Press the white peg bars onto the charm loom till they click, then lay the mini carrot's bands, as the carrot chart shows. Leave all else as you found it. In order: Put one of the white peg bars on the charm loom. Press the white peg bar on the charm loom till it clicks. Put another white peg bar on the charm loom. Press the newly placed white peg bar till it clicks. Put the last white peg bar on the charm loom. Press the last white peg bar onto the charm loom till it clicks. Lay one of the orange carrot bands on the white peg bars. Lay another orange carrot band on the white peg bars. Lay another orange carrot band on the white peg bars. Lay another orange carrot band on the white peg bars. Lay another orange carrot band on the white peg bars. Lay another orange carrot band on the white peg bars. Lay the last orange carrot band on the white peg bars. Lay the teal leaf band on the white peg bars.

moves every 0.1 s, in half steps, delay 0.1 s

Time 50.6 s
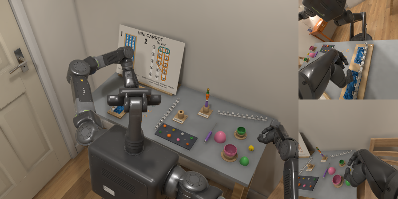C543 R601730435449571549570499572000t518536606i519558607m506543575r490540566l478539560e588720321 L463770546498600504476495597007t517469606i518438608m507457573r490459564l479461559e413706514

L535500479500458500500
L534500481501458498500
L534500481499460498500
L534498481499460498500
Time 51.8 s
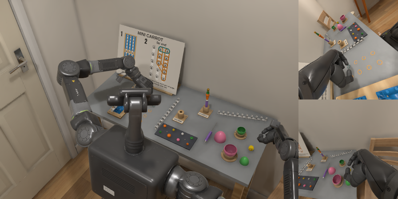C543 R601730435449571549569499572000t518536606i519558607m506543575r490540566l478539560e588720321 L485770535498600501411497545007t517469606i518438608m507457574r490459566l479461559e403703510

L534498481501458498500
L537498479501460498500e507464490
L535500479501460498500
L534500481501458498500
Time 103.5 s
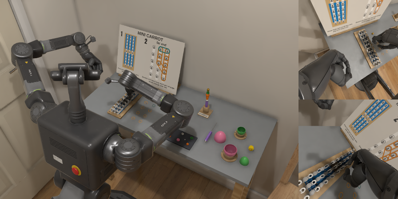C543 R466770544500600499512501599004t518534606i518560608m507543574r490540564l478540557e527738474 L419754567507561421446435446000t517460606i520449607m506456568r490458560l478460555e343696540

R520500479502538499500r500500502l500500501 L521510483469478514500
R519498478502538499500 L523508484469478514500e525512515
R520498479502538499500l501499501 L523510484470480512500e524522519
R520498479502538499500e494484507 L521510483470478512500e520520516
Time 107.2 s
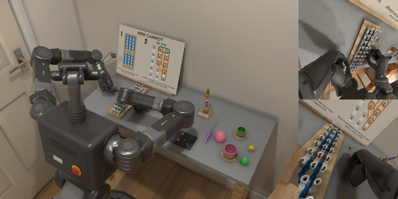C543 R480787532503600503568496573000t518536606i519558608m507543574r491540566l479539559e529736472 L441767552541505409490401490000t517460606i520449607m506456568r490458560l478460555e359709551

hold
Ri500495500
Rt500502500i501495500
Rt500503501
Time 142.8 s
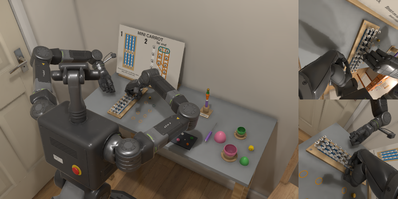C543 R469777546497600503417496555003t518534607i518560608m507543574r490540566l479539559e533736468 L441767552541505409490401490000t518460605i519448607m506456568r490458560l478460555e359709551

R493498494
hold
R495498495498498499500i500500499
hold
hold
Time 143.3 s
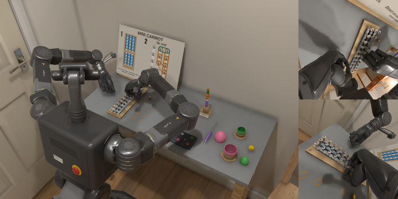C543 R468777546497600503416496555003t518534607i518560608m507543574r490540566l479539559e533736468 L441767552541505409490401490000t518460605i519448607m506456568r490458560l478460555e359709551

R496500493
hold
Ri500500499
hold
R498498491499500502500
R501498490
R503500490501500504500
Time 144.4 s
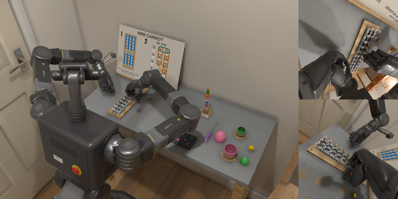C543 R469777546494600504416492554004t518533607i518562608m507543574r490540566l479539559e534737467 L441767552541505409490401490000t518460605i519448607m506456568r490458560l478460555e359709551

R500504492507500512500
R498504491508500515500i500497499
R498504491510498515500
R498504491510498515500
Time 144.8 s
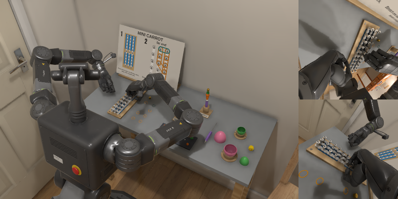C543 R469778546485598510418482554004t518533607i518562608m507543574r490540566l479539559e536741463 L441767552541505409490401490000t518460605i519448607m506456568r490458560l478460555e359709551

R500506492508500515500
R498506491508500517500i501497498
R498504493508498515500
R498504493507498512500
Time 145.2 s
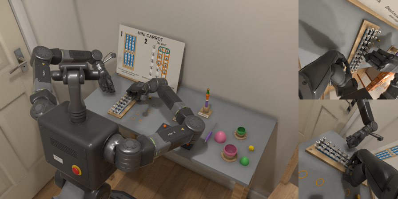C543 R469779546475595517420470552004t518533607i518561608m507543574r490540566l479539559e537747459 L441767552541505409490401490000t518460605i519448607m506456568r490458560l478460555e359709551

hold
hold
hold
hold
Ri501497498
hold
hold
Ri500497499
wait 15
R495500495 Li500502499
R495498496
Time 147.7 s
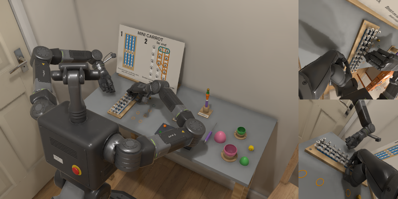C543 R469779546471594519421465551004t518534607i518561608m507543574r490540566l479539559e537750457 L441767552541505409490401490000t518460605i519448607m506456568r490458560l478460555e359709551

R493498496
R493498496 Li501502499
R493498496
R493498496
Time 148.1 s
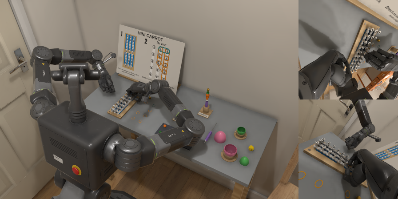C543 R468779546471594519421466551003t518534607i518560608m507543574r490540566l479539559e537750458 L441767552541505409490401490000t518460605i520449607m506456568r490458560l478460555e359709551

R493498496
Ri500499499
R493500496
R493500496
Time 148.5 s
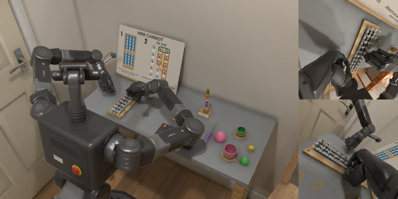C543 R468778547471594519421466551003t518534607i518560607m507543574r490540566l479539559e537750459 L441767552541505409490401490000t518460605i520449607m506456568r490458560l478460555e359709551

R491500495e498494506
R491498495
R493498496i499500500
Ri500501500
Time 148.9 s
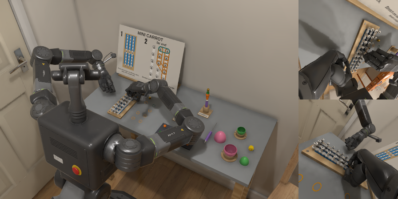C543 R467778547471594519421466551003t518534607i518559607m507543574r490540566l479539559e537749459 L441767552541505409490401490000t518460605i520449607m506456568r490458560l478460555e359709551

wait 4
R493500494t500494500i499507501
R493502494t499492501i498509501
R493504494i498510500
Rt500497500i499507500
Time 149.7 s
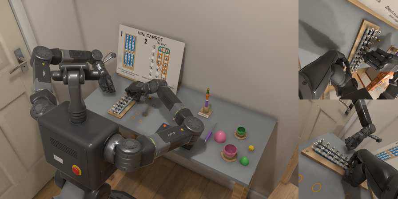C543 R467779547471594519421466551010t518529607i518564608m507543574r490540566l479539559e536749460 L441767552541505409490401490000t518460605i520449607m506456568r490458560l478460555e359709551

R493502496i499506500 Li500501499
R493502496t500500499
Ri499503501
hold
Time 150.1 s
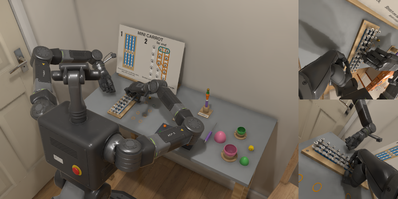C543 R467779547471594519421466551015t517526607i517569607m507543574r490540566l479539559e536750460 L441767552541505409490401490000t518460605i520449607m506456568r490458560l478460555e359709551

hold
Ri499502501
hold
Ri499501501
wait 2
R493498496i499501501
R490498497
R490498497
R490498497
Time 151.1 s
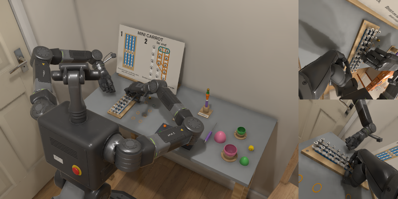C543 R466779548471594519421466551014t517526607i517567608m507543574r490540566l479539559e536750460 L441767552541505409490401490000t518460605i520448607m506456568r490458560l478460555e359709551

R490498497
R490498497
R488498497
R488498499
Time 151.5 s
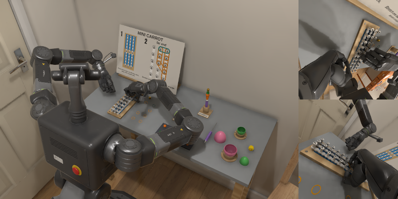C543 R466779548471594519421466551014t517526607i517566607m507543574r490540566l479539559e536750460 L441767552541505409490401490000t518460605i520448607m506456568r490458560l478460555e359709551

Ri499504502
R488498499
Ri499505502
Ri499506502
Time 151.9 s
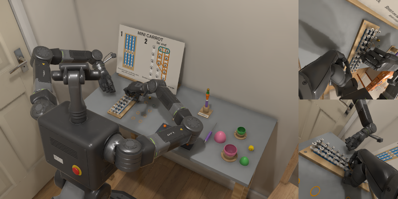C543 R465779548471594519421466551013t517526607i517565607m507543574r490540566l479539559e535750461 L441767552541505409490401490000t518460605i520448607m506456568r490458560l478460555e359709551

Li500502499
hold
Ri498507502
hold
Ri498507502
hold
Ri498507502
hold
Ri499507502
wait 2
R493496496497500495500
R493494496494500492500
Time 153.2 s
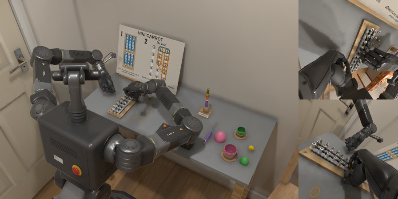C543 R465779548471594519421466551014t517526607i517567608m507543574r490540566l479539559e535750461 L441767552541505409490401490000t518460605i520449607m506456568r490458560l478460555e359709551

R491492495493500490500
R491494495493498490500
R493494496493498488500
R493494496493500490500
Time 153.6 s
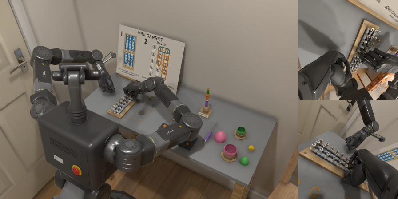C543 R465779548477596515420472553015t517526607i517568608m507543574r490540566l479539559e535746463 L441767552541505409490401490000t518460605i520449607m506456568r490458560l478460555e359709551

R493494496493500490500
R493494496493500490500i499505501
R492494498493498488500
R493494496493498490500
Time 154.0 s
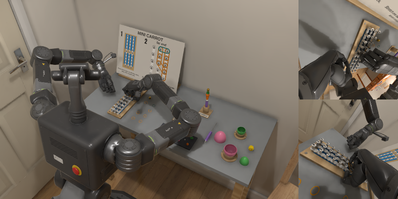C543 R465778548484598511418481554015t517526607i517568608m507543574r490540566l479539559e534742466 L441767552541505409490401490000t518460605i520449607m506456568r490458560l478460555e359709551

R493494496493498490500
R493494496493500490500i499504501
R493494496491500489500
R493494496493500490500
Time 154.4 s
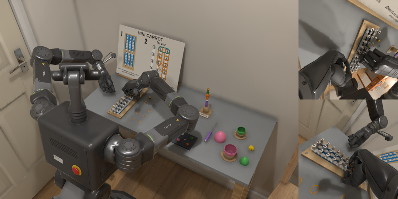C543 R465778548491599506417489554015t517526607i517569608m507543574r490540566l479539559e532739469 L441767552541505409490401490000t518460605i520449607m506456568r490458560l478460555e359709551

R493494496493500490500i499503501 Li500501500
R493494496493500490500
hold
hold
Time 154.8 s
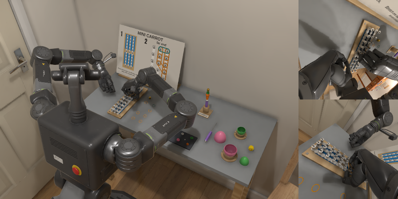C543 R465777548498600501416498555015t517526607i517568608m507543574r490540566l479539559e530735471 L441767552541505409490401490000t518460605i520448608m506456568r490458560l478460555e359709551

Ri499502501
hold
Ri500502500
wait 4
Li500502499
hold
hold
hold
R493496496
R492496498
R490496497
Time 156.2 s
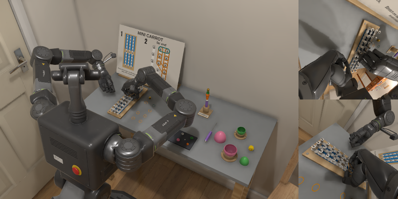C543 R465777548499600500417499555014t517526607i517567608m507543574r490540566l479539559e529735472 L441767552541505409490401490000t518460605i519449608m506456568r490458560l478460555e359709551

R490496499
R490496499500498500500
R490496499
hold
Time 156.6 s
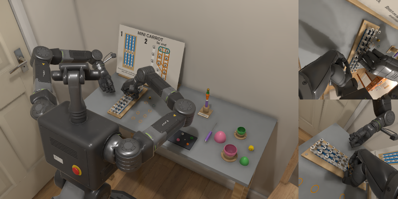C543 R465777548500600500416499555014t517526607i517567608m507543574r490540566l479539559e529734472 L441767552541505409490401490000t518460605i519449608m506456568r490458560l478460555e359709551

R490496497
Ri499505501
hold
Ri500502500
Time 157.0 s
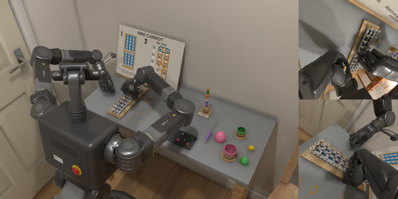C543 R464777549499600501416499554014t517526607i517568608m507543574r490540566l479539559e528734473 L441767552541505409490401490000t518460605i519449608m506456568r490458560l478460555e359709551

Ri500499500
Ri500498500
hold
Ri500497499
R501498498
hold
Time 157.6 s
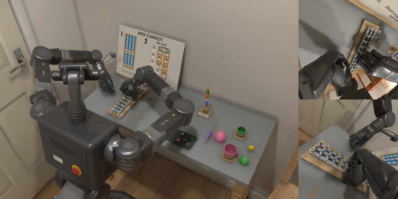C543 R463777549499600500416499554015t517526607i517569608m507543574r490540566l479539559e528734473 L441767552541505409490401490000t518460605i519449608m506456568r490458560l478460555e359709551

R501492498i501495500
R501482498e499484504
R501472496500502500500t500499500i500495501
R502472494501506498500t500502500i500499500
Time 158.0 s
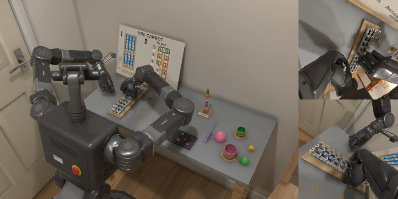C543 R463775549499600500416499554012t517526607i518563608m507543574r490540566l479539559e528733473 L441767552541505409490401490000t518460605i519449608m506456568r490458560l478460555e359709551

R503480490500514500500t501506498i501496498m500500498r500500499l500500499
R506488487500524500500t500505500i500499500m499500500r500500501l500500501
R509496482500532500500t500505500
R508496479500536500500t500501500i500499500m500500501r500500501l500500501
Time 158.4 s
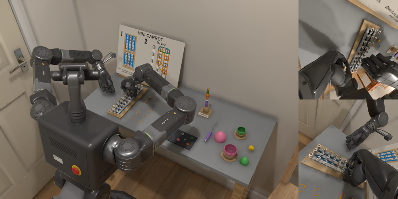C543 R464772547500600500423500564006t517531606i518560607m506543573r490540566l479539559e530730472 L441767552541505409490401490000t518460605i519449608m506456568r490458560l478460555e359709551

R508494479500538500500t501505498i501494497m500500498r500500497l500500498
R508496479500540500500t501500500i500499500m500500501r500500499l500500499
R508496479500540500500t500502499i500498499m500501500r500500499
R508496479500540500500t499499502i499503502m500500502r500500501l500500501
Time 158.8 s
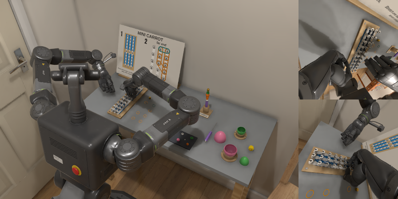C543 R465772543500600500443500582002t518534605i519558607m506543573r490540565l479539558e534727468 L441767552541505409490401490000t518460605i519449608m506456568r490458560l478460555e359709551

R508494479500540500500t500500501r500500501e507480490
R508496479500540500500t500499501m500500501e504480493
R508496479500542500500i500501500
R508498477500540500500
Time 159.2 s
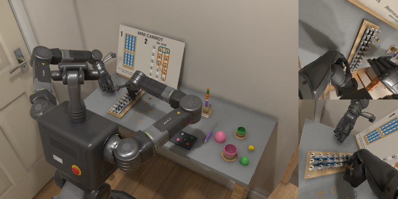C543 R467771540500600500467500594003t518533606i518560608m506543574r490540566l478539559e536723465 L441767552541505409490401490000t518460605i519449608m506456568r490458560l478460555e359708551

R508496479500540500500
R508496479500540500500
R506498479500540500500
R508500477501540498500
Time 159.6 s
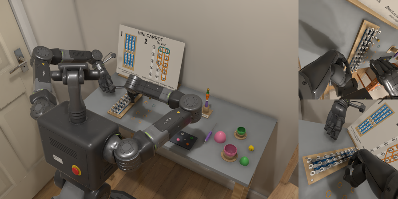C543 R468771536500600500495500600004t518533606i518561608m506543575r490540566l478539559e536722465 L441767552541505409490401490000t518460605i519449608m506456568r490458560l478460555e359709551

R509506475501540498500e491492510
R509510475502540499500
R507514475502540501500
R509516474500538500500
